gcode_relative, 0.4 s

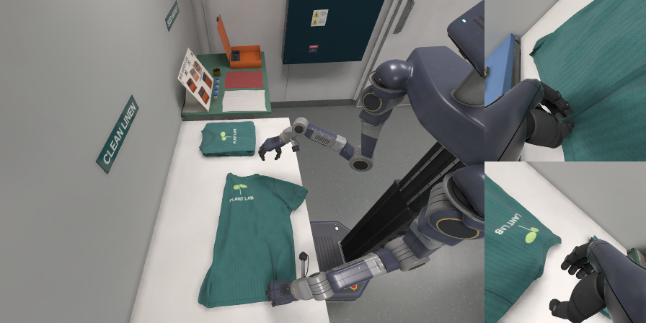R 436 -292 153, 7 0 -100, 100 -1 7, 49, tips 15 15 124, 21 79 125, 4 79 125, -13 79 122, -27 81 110. L 448 285 15, 3 0 -100, -100 0 -3, 0, tips 17 -45 121, 22 -59 125, 5 -59 124, -13 -55 122, -28 -57 109. Base. Camera 539 427 1030, 4 -62 -78, -100 1 -5

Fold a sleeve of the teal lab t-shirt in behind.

T1 G91 G1 X0.0 Y0.0 Z0.0 A0.0 B0.0 C0.0 S49.6
T2 G91 G1 X0.0 Y5.8 Z16.7 A0.1 B-0.7 C-0.1 S0.0
